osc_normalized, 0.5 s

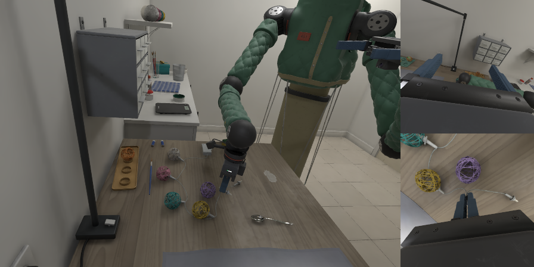R 939 50 66, 8 -9 -99, -92 -39 -4, 5. L 803 266 539, 70 -71 -7, -71 -70 5, 110. Camera 1479 322 557, -72 -53 -44, -62 78 10

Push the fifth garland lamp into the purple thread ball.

[0.002, -0.046, 0.130, -0.484, -0.238, 0.063, 0.99, 0.000, 0.001, 0.000, 0.000, 0.000, 0.000, -1.00]
